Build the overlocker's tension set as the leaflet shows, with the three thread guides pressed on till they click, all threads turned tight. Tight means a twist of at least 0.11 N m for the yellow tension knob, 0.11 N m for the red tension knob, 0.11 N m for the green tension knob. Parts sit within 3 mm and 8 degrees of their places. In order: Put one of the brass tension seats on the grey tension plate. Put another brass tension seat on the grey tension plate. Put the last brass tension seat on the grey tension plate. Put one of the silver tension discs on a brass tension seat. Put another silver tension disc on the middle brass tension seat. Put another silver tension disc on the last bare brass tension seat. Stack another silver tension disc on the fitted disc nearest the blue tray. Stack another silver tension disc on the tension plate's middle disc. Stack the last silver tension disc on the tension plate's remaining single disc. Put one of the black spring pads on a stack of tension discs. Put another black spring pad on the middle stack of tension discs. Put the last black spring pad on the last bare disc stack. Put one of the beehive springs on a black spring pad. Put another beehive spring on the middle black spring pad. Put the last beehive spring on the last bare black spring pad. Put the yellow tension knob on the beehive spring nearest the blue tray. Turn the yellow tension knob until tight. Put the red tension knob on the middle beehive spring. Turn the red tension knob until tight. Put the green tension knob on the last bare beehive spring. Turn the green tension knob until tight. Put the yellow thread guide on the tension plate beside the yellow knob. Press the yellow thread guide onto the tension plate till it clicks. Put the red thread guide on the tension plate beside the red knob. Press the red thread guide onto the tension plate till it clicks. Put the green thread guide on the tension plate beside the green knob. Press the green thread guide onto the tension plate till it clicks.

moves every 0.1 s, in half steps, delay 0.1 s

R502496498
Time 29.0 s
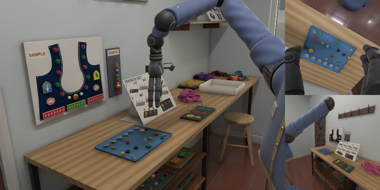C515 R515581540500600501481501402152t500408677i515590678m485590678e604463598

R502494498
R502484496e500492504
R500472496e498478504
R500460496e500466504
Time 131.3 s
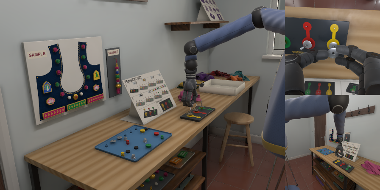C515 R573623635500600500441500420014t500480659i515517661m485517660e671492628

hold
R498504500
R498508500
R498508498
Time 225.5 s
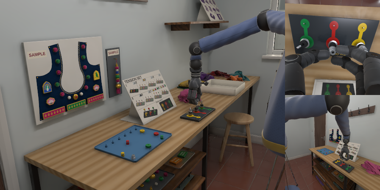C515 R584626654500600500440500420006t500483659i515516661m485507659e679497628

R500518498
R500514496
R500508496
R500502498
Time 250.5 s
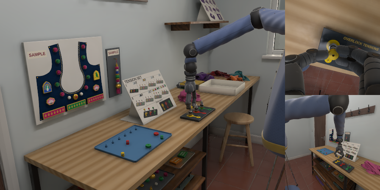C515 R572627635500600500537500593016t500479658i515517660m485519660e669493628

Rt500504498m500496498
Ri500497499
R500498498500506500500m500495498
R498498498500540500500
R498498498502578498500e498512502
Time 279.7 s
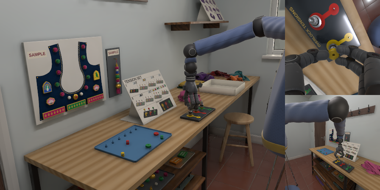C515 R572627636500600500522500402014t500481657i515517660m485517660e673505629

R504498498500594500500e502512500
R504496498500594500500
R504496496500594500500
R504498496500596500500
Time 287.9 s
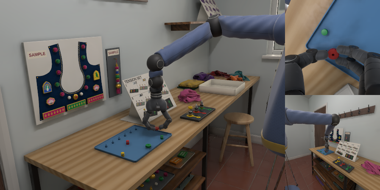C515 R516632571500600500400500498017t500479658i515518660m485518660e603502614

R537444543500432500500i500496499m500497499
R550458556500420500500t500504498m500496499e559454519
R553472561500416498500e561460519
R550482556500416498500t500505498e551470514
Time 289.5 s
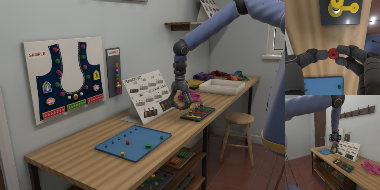C515 R554620615500600500580500440016t500479658i515518660m485518660e642473622

R542496548500418498500e528484500
R544496548502420498500e526488500
R542496548500420500500e530490500
R544498548500422500500e540504505
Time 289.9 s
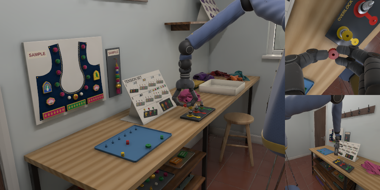C515 R562620625500600500600500491016t500479658i515518660m485517660e650469622

R546496552500422500500e549518510
R550496554500422500500e553524510
R552496556502426500500e551524508
R552498556502430500500e550526508
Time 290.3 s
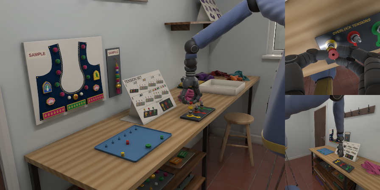C515 R574620639500600500584500554016t500479658i515518660m485518660e661470623

R546498552500440500500e549538510
R541500543500454498500e543548512
R529506533502472498500e531542509
R516506519502484500500e518528505
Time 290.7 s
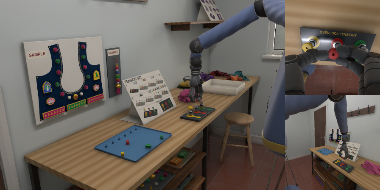C515 R583621650500600500555500583016t500479658i515518660m485518660e673477625

R507502507
R502498498
hold
hold
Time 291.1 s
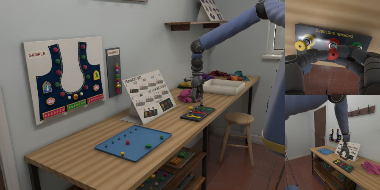C515 R585622652500600500551500586016t500479658i515518660m485518660e675480626

R500502498e498518504
R498506498500498500500e498526506
R500508496e502524504
R500508496e502524504
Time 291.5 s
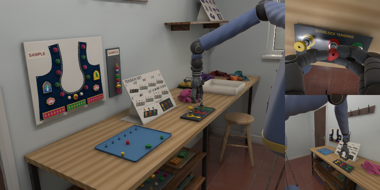C515 R585624652500600500551500586016t500479658i515518660m485518660e676483626

R500506496e504524504
R500506496e502522504
R500508496e502526504
R500508498e502526504
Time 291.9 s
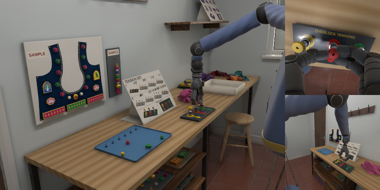C515 R585626652500600500551500586016t500479658i515518660m485518660e677487627

R500504498e498520504
Re496510502
hold
hold
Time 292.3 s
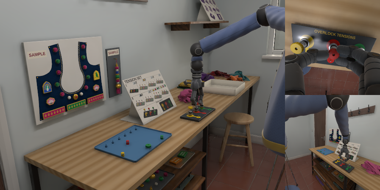C515 R585627652500600500551500586015t500481657i515518660m485518661e678490627

R498500498500542500500
R498500498500584500500
R498500498500598500500t500503499i500495498m500495497e504518502
R498500498500598500500
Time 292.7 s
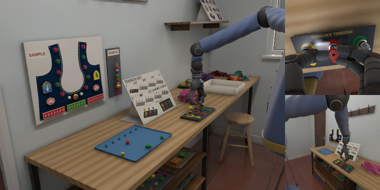C515 R585627652500600500580500559015t500481657i515518660m485518661e679492628

R498500500500598500500
R500500500500600500500
R500500498500600498500e502518502
R500500498500598498500
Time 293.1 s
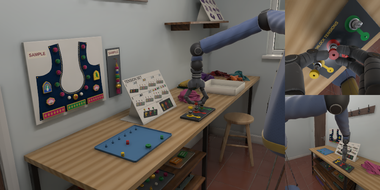C515 R585627653499600500599501489015t500480657i515518660m485518660e681496628

R500498498500598500500
R502498498500600500500e504516500
R502500498500600498500
R502498498500598498500
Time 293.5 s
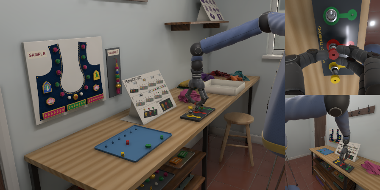C515 R585627653499600500572500431015t500480657i515518660m485518660e682499628

R502498498500596500500e498516502
R502500498500594500500
R502500496500594500500
R502498496500594500500
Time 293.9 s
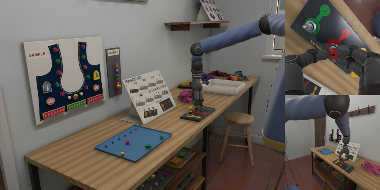C515 R585627653500600500498500400015t500480657i515518660m485518660e683502628

R502498496500594500500e500514498
R502500496500594500500
R502498494500594500500
R502498494500594498500e498510502
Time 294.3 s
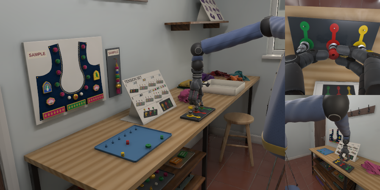C515 R586627653499600500433500426015t500480657i515518660m485518659e685505628

R502498494500594498500
R500500494500594500500
R502498494500594502500
R502498494500592500500t500503500e500508500
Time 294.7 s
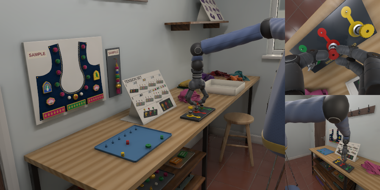C515 R586627653500600500401500488015t500480657i515518660m485518659e685507628

R500498494500592500500
R499498492500594500500
R501500492500594500500e502514502
R500498494500594500500e500512502
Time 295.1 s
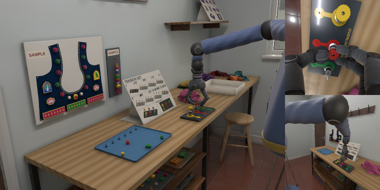C515 R586627652500600500417500556015t500480658i515518660m485518660e686510628

R498498494500594500500
R498500494502594500500e498512502
R498498494502578500500
R500498494500542500500
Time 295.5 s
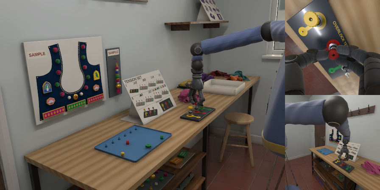C515 R586627652500600500473500596015t500480658i515518660m485518660e686512628

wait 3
Rt500501500i500498499m500498499
Rt500499500i500501500m500501500
Rt500498500i500502500m500502500
Rt500496500i500503500m500503500
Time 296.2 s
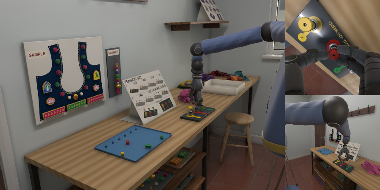C515 R586627652500600500484500599017t500480658i515519660m485520660e686512628

Rt500496500i500504500m500504500
hold
hold
R500496498500496500500i500502500
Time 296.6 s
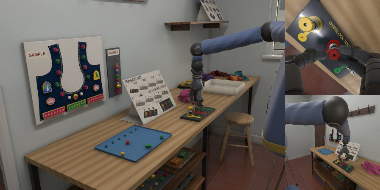C515 R586627652500600500484500599025t500476658i515523660m485523660e686512628

R500496498500468500500i500501500
R502496498500430500500t500499501
R502496498500410500500e496490502
R502496498500408500500
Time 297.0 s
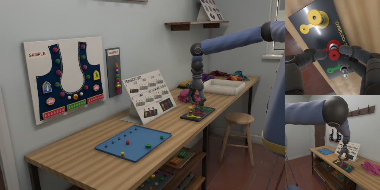C515 R586627652500600500451500587027t500475658i515524660m485524660e686512628

R502496498500408500500
R502496500500406502500e498492500
R502498500500406500500
R500496500502406500500
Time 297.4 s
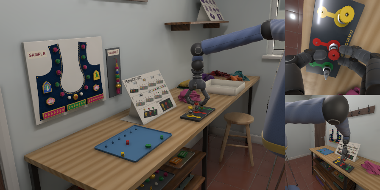C515 R586627652500600500409500542027t500474659i515524660m485524660e686509628

R500498498500406500500e496492502
R500496500500408500500
R500496500500408500500
R498496500500406500500e492490501
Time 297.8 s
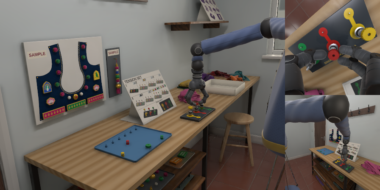C515 R586627653500600500407500464027t500474659i515524660m485524660e685507628

R498496500500406500500
R498494498500406500500
R500496498500406500500e492492501
R498496498500406500500
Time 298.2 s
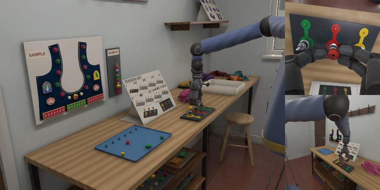C515 R586627653500600500454500411027t500474659i515524660m485524660e684505628

R496496498500406500500
R498498496500408500500e494488500
R498496498500408502500
R498494498500406500500
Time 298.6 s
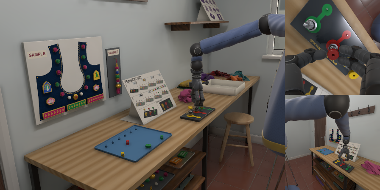C515 R585627653500600500523500403027t500474659i515524660m485524660e682502628

R498494496500404500500e490486501
R498498496500402500500
R500496496500402500500
R500498494500402500500e494486500
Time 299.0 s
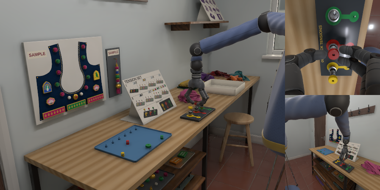C515 R585627653500600500583499444027t500474659i515524660m485524660e681499628

R500496494500402502500
R498494496500404502500
R500496494500404500500e492484499
R500496494500402500500
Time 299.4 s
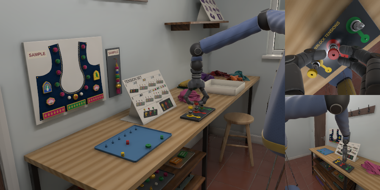C515 R585627652500600500600500505027t500474659i515524660m485524660e680496628

R502496496500402500500
R502496496500402500500
R502496496500412500500e490486499
R500496496500448500500
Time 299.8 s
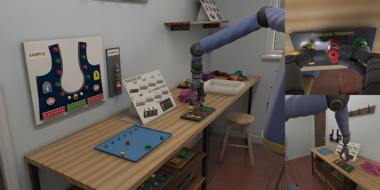C515 R585627652500600500563500578027t500474659i515524660m485524660e679492628

hold
hold
Rt500501500i500499500m500499500
Rt500505500i500495500m500495500
Rt500505500
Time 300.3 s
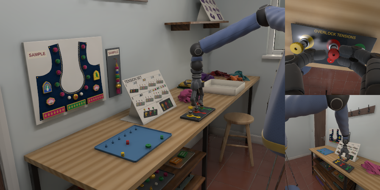C515 R585627652500600500551500586027t500474659i515524660m485524660e678490627

Rt500504500i500495500m500495500
Rt500503500i500494500m500495500
Rt500499499i500499499m500499500
Rt500501498i500498498m500499499
Rt500503497i500496497m500497498
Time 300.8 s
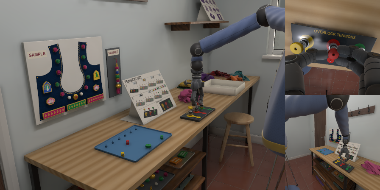C515 R585627652500600500551500586018t500479659i515519661m485519660e678490627

Rt500504498
R500496496502526500500t500505498i500495498m500496498
R500496498502566500500
R498496498500590500500t500504499e504518502
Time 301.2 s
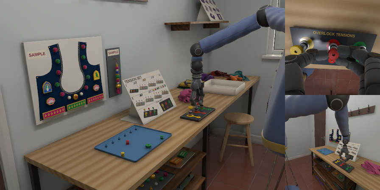C515 R585627652500600500558500582017t500479657i515519660m485518660e678491628

R498496500500596500500i500495498
R500496500502598500500
R500496500502598500500e504520502
R500496500500598500500
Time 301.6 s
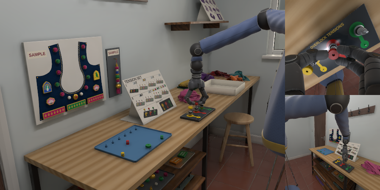C515 R585627652500600500597500524016t500480658i515518660m485518659e680495628

R502496500500598500500
R502496500500598500500e506516500
R502496500500598500500
R502496500500598500500
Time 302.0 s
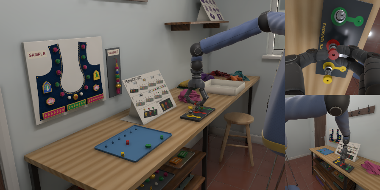C515 R585627653500600500582500443016t500479658i515518660m485518659e681498628

R504496500500596500500e504516500
R504496498500596500500
R504496498500594498500
R504496498500594500500e502512500
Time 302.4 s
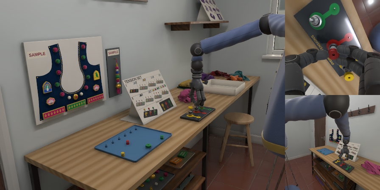C515 R585627653500600500523500403016t500479658i515518660m485518659e683501628

R504496498500594500500
R504496496500594500500
R504496496500594500500e502514502
R504496496500592500500
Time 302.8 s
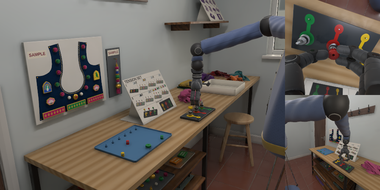C515 R586627653500600500453500412016t500480658i515518660m485518659e684504628

R504496496500592500500
R504498496500594500500e504512500
R502498494500594500500
R502496494500594500500
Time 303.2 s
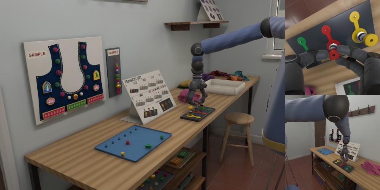C515 R586627653500600500407500464016t500480658i515518660m485519660e685506628

R502496494500594500500
R502498494500594500500e502510502
R502498494500594500500
R500496496500592500500
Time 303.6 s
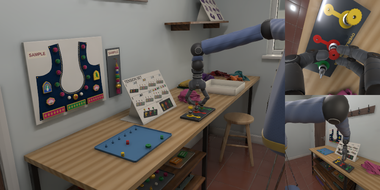C515 R586627653500600500406500534016t500480658i515518660m485518660e686509628

R500496496500592500500
R500498496500594500500
R500496496500594500500
R500496496500590500500
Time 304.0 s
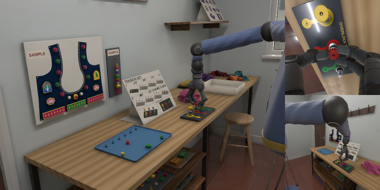C515 R586627652500600500444500583016t500480658i515518660m485518660e686512628

R500498496500558500500e498498500
hold
R502496498502502500500
hold
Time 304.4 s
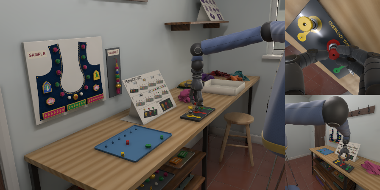C515 R586627652500600500484500599016t500480658i515518660m485518659e686512628

R502496496500500500500
hold
Rt500503499i500496499
Rt500501500i500499500m500499500
Rt500499500i500501500m500501500
Rt500498500i500502500m500502500
Rt500497500i500503500m500503500
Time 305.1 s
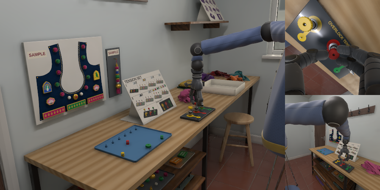C515 R586627652500600500484500599017t500479658i515519661m485519660e686512628

Rt500496500i500503500m500504500
hold
Ri500502499
hold
